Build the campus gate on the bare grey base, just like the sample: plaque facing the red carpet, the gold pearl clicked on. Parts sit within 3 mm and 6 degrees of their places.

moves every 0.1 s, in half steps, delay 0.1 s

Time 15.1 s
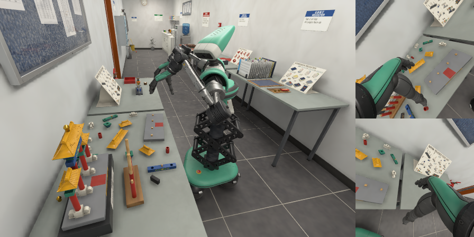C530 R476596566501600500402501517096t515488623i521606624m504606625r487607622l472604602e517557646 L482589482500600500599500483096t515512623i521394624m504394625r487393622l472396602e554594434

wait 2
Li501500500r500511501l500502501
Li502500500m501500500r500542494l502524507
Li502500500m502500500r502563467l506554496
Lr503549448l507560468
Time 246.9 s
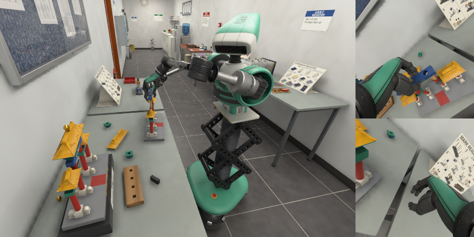C530 R449647582501600500401501487025t515527624i524567625m507566625r490540566l479539559e544575625 L461602513499600498600502506019t515470624i523436625m506436625r490457556l478459551e527545439

hold
hold
L500502500500498500500
L502506502500496500500
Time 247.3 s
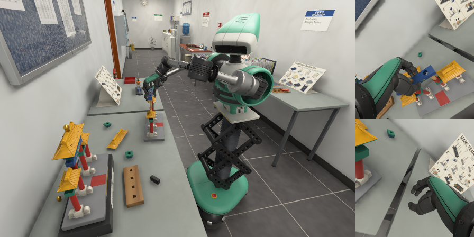C530 R449647582501600501401501487025t515527624i524567625m507566625r490540566l479539559e544575625 L461602513499600498600502506019t515470624i523436625m506436625r490457556l478459551e527545439

L502510502500496498500
L500510500
L500510498
L500512500
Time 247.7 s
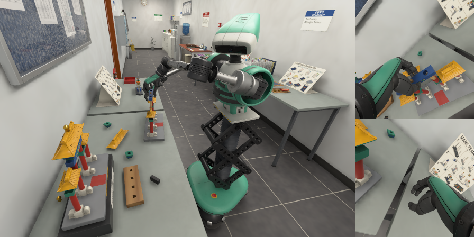C530 R449647582501600501401501487025t515527624i524567625m507566625r490540566l479539559e544575625 L461604514499600498600501508019t515470624i523436625m506436625r490457556l478459551e526546440

L502510500
hold
hold
L500498500
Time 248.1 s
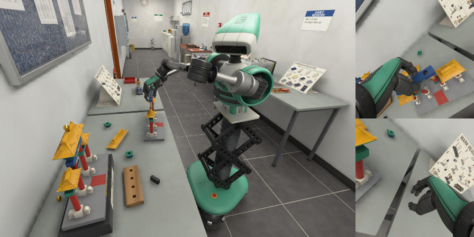C530 R449647582501600501401501487025t515527624i524567625m507566625r490540566l479539559e544575625 L461606514500600498600501508019t514470624i523436625m506436625r490457556l478459551e526546440

hold
L500506500
L500522498498500502500
L500534498e498506504
L500538500
L500536500
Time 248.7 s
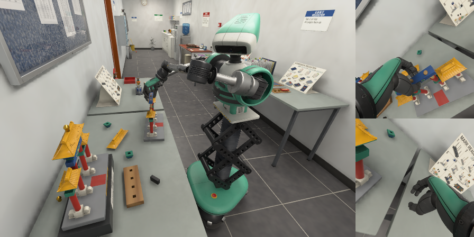C530 R449647582501600501401501487025t515527624i524567625m507566625r490540566l479539559e544575625 L461610513499600497600501508019t514470624i523436625m506436625r490457556l478459551e526548440

L502532500
L502524500
L500516500
L500510500
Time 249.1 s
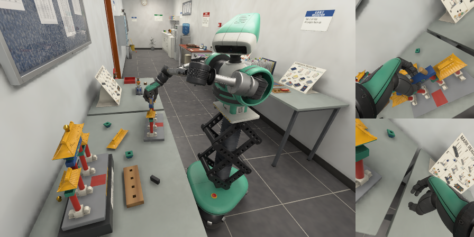C530 R449647582501600501401501487025t515527624i524567625m507566625r490540566l479539559e544575625 L461616514499600497600501508019t514470624i523436625m506436625r490457556l478459551e525550441

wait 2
Lt502483495
hold
Lt501491498i500504499m500505498
Lt499500500i500501500m500501500
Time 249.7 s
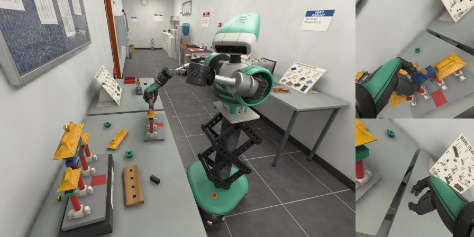C530 R449647582501600501401501487025t515527624i524567625m507566625r490540566l479539559e544575625 L461618514499600497600501508019t515470624i523436625m506436625r490457556l478459551e525551441

Lt500501500i500499500m500499500
Lt500501500i500498500m500498500
Lt500501500i500497500m500498500
Lt500502500m500497500
Lm500498500
L500500500t500502500r500501502l500501501
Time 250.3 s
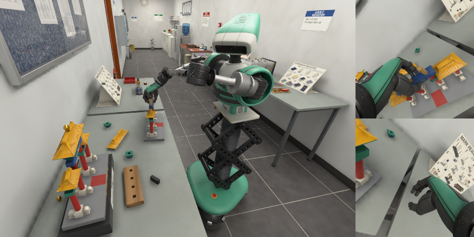C530 R449647582501600501401501487025t515527624i524567625m507566625r490540566l479539559e544575625 L461618514499600497600501508025t515473624i524433625m506433625r490457556l478459551e525551441

Lm500499500r500503503l501503503
Li500499500r500502506l500502505
L500486500t500505500i500495500m500496500r500501504l500501503
L500460500m500496500l500500502
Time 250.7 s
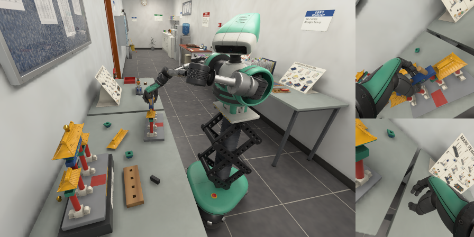C530 R449647582501600501401501487025t515527624i524567625m507566625r490540566l479539559e544575625 L461618514499600497600501508028t514475624i524432625m506431625r490460559l479461554e525551441

L501436494t501503500i500498500m500498500r500500502l501500502e509468491
L504422484e514458486
L508426467500496500500r500500502l501500502
L510450447500490500500r500500502l500500502
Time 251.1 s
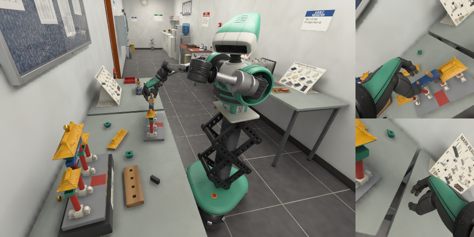C530 R449647582501600500401501487025t515527624i524567625m507566625r490540566l479539559e544574625 L461607512498600497600502508036t515479624i524428625m506428625r490460563l479461557e527545439

L511476425502484500500r500500502
L515502405500480498500r500500502l500500501
L519518393500478498500e527498425
L519526391500478498500e531500427
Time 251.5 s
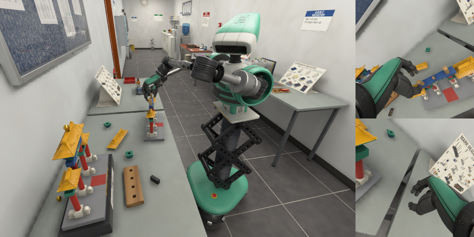C530 R449647582501600500401501487025t515527624i524567625m507566625r490540566l479539559e544575625 L463601498499600498598502518035t515479624i524428625m506428625r490460565l479461559e530542428

L519528391500478500500e533506429
L519532391500478498500e534512432
L517528391500478498500e538512434
L519530391500478498500e542508438
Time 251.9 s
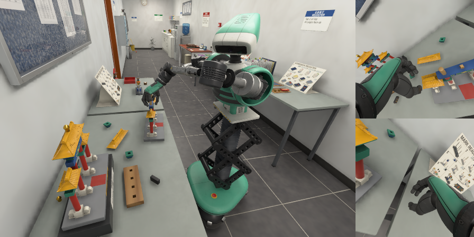C530 R449647582501600501401501487025t515527624i524567625m507566625r490540566l479539559e544575625 L467606476499600499594501533035t515479624i524428625m506428625r490460566l479461559e537543413

L519530391500478500500
L519528391498478500500
L519532391498478498500
L519530391500478498500e548518451
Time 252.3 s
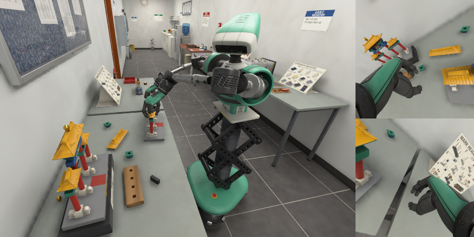C530 R449647582501600500401501487025t515527624i524567625m507566625r490540566l479539559e544574625 L470612454500600499588501547035t515479624i524428625m506428625r490460566l479461559e546546400

L519528391500478500500e550516456
L519528391500478500500e551518458
L519530391500478500500e549520463
L519530391500476500500e548516467
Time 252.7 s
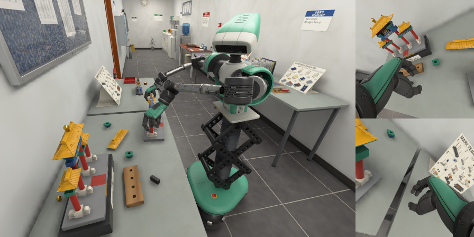C530 R449647582501600500401501487025t515527624i524567625m507566625r490540566l479539559e544574625 L474618431500600499580500560035t515479624i524428625m506428625r490460566l479461559e556550390

L517528393500478500500
L519530393500478500500
L518540399500478500500
L517552409500478500500
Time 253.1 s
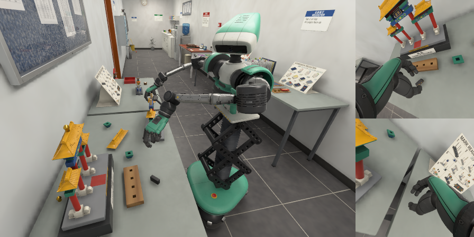C530 R449647582501600501401501487025t515527624i524567625m507566625r490540566l479539559e544574625 L477625409500600500569500572035t515479624i524428625m506428625r490460566l479461559e566554383

L513566427500480500500
L508580449500482500500e492520501
L504582468498488500500
L502576486
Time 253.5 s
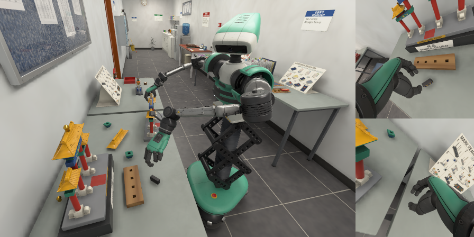C530 R449647582501600501401501487025t515527624i524567625m507566625r490540566l479539559e544574625 L480638394501600500558499581035t515479624i524428625m506428625r490460566l479461559e569560382

R500500500 L502562496
L500546500e494526501
L500528500e498524500
hold
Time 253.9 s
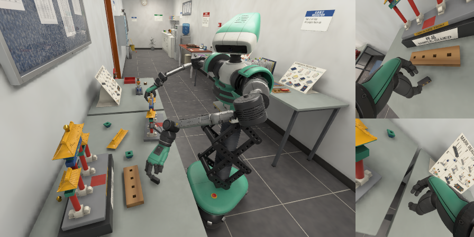C530 R449647582501600501401501487025t515527624i524567625m507566625r490540566l479539559e544574625 L480651392501600500557500582035t515479624i524428625m506428625r490460566l479461559e565564383

hold
hold
hold
L498516500
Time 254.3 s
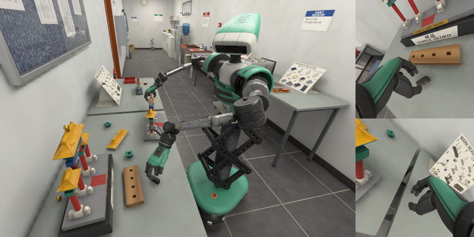C530 R449647582501600501401501487025t515527624i524567625m507566625r490540566l479539559e544575625 L480653392501600500557500582035t515479624i524428625m506428625r490460566l479461559e565566383

L496532502
L498540502
L500534502t500497500i500502500m500503500
L500526500i500501500m500502500
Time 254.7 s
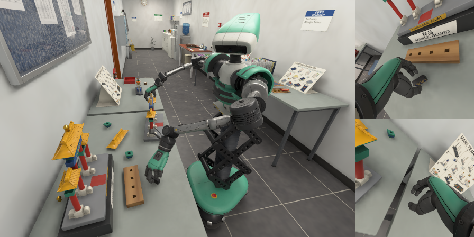C530 R449647582501600501401501487025t515527624i524567625m507566625r490540566l479539559e544575625 L479659392501600500557500582035t515479624i524429625m506428625r490460566l479461559e563568384

L500516500t500492499i500503500m500504499r500500499l500499499
L500508500t500499500i500499500m500501500r500500501l500500501
Lt500495499i500503500m500504499r500500499l501500500
Lt500502500i500501500m500500501r500500501l500500501
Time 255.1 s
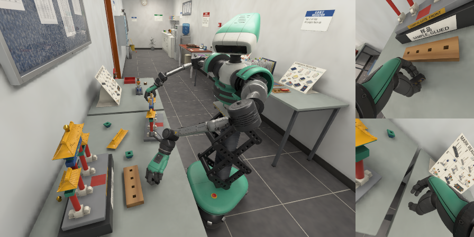C530 R449647582501600501401501487025t515527624i524567625m507566625r490540566l479539559e544575625 L479662392501600500557500582028t515473624i524430625m506432625r490460566l479461559e562570384

Lt500497500i500502500m500501500r500500499l500500499
Lt500501501i500501500m500501500r500500501l500500501
Lt500497501i500504500m500505500
Lt500496500i500504500
Lt500495500i500504500m500505500
Lt500495500i500504500m500505500l500500499
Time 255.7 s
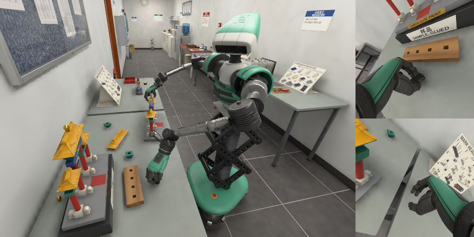C530 R449647582501600501401501487025t515527624i524567625m507566625r490540566l479539559e544575625 L479662392501600500557500582018t515470624i524436625m506437625r490460566l479461560e562570384

Lt500496500i500504500m500505500
Lt499500500i500505500m500501500
Lt500497499i500501500m500502499
Lt500490497i499502499m500504498r500500498l501500499
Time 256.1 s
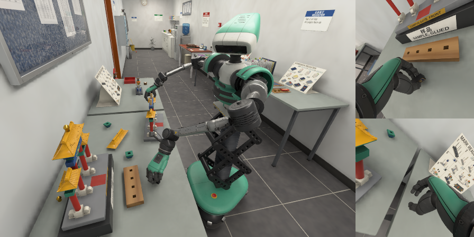C530 R449647582501600501401501487025t515527624i524567625m507566625r490540566l479539559e544575625 L479662392501600500557500582014t515469625i524440626m506440626r490460566l478461559e562570384

Lt501483495i499504498m500507497r500500497l501500497
Lt501483494i499507497m499508496
Lm499509496r500500497l501500497
Lt501485495r500500497
